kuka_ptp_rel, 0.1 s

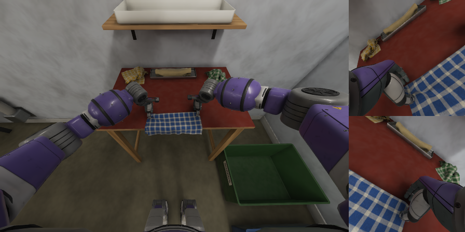R joints 79 32 -95 78 53 -56 59, 523 -132 22, -25 0 -97, 97 2 -25, 37, tips 15 21 124, 21 73 125, 4 72 125, -13 73 121. L joints 55 31 -58 84 35 -73 46, 504 141 23, -25 0 -97, -97 -2 25, 37, tips 15 -21 124, 21 -73 125, 4 -73 125, -12 -73 121. Torso joints 523. Base. Head 0 54. Camera 97 0 569, 58 0 -81, 0 -100 0

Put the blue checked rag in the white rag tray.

R: GRIP(36.7)
R: SET_thumb({thumb_x 0.1, thumb_y 0.9, thumb_z 0.2})
L: GRIP(36.0)
